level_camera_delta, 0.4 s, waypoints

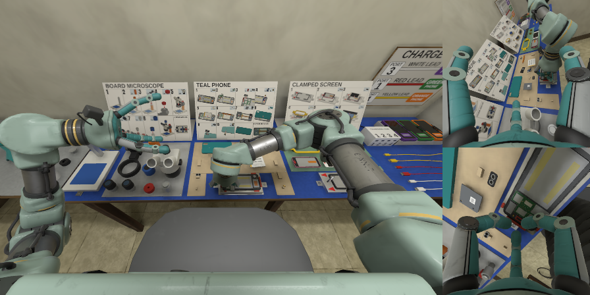R 13 547 302, -1 96 29, 1 29 -96, 18, tips 0 -17 132, 15 9 133, -15 8 132. L -168 268 301, 90 26 36, 38 -3 -92, 142, tips 0 82 147, 71 -41 147, -71 -41 147. Base. Head 0 49. Camera 600, 0 75 66, 100 0 0

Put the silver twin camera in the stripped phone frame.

R490493503497493519520t500489500i509505499m490506500 L500500500500500500500 B500500500 E499499
